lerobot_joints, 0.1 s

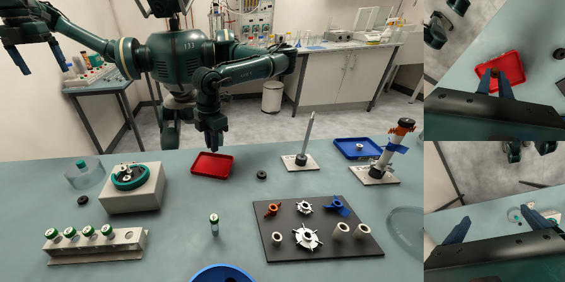R joints -3 124 27 101 -51 102 -155, 350 -373 1083, 0 0 -100, 0 100 0, 110. L joints 92 32 -90 92 92 -91 3, 490 125 842, -1 0 -100, 84 54 -1, 18. Torso joints 260. Base. Camera 977 131 1203, -82 -1 -57, 4 100 -7
{"right_j1.pos": -3.5, "right_j2.pos": 124.3, "right_j3.pos": 27.0, "right_j4.pos": 100.8, "right_j5.pos": -51.2, "right_j6.pos": 102.1, "right_j7.pos": -155.4, "right_grip.pos": 100, "left_j1.pos": 92.2, "left_j2.pos": 31.6, "left_j3.pos": -90.3, "left_j4.pos": 91.6, "left_j5.pos": 92.2, "left_j6.pos": -91.2, "left_j7.pos": 2.8, "left_grip.pos": 16, "t1.pos": 260.1, "forward.pos": 0.0, "left.pos": 0.0, "turn_left.pos": 0.0}

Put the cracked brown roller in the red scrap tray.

{"right_j1.pos": -3.5, "right_j2.pos": 124.5, "right_j3.pos": 27.1, "right_j4.pos": 100.6, "right_j5.pos": -51.1, "right_j6.pos": 102.2, "right_j7.pos": -155.5, "right_grip.pos": 100, "left_j1.pos": 93.0, "left_j2.pos": 31.6, "left_j3.pos": -91.4, "left_j4.pos": 91.7, "left_j5.pos": 92.9, "left_j6.pos": -90.5, "left_j7.pos": 2.7, "left_grip.pos": 12, "t1.pos": 258.8, "forward.pos": 0.0, "left.pos": -0.2, "turn_left.pos": 0.0}
